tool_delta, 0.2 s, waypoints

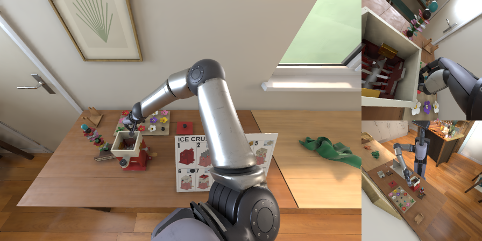R -249 529 378, 0 100 0, -91 0 42, 9, tips 5 24 104, 15 55 105, 5 37 54, -8 35 48. Base. Head -35 50. Camera 685, 0 77 64, 100 0 0

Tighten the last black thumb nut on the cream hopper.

R497500499500500513491t518538479i505466480m500501499r500501499 B500500500
